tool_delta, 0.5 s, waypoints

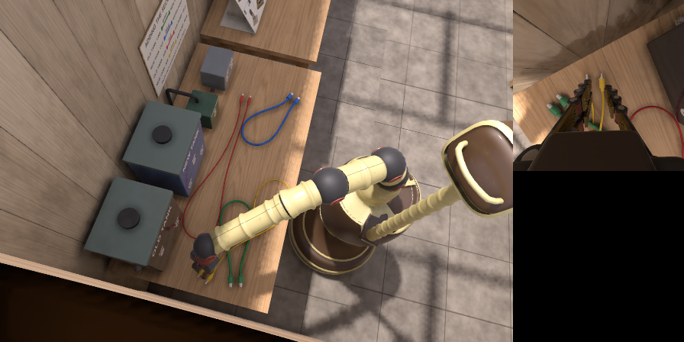R -128 1356 124, -12 98 -16, -78 1 63, 26. Base. Camera 1454, 5 93 36, 100 -5 0

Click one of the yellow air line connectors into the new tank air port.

R480511559501501498500 B500500500
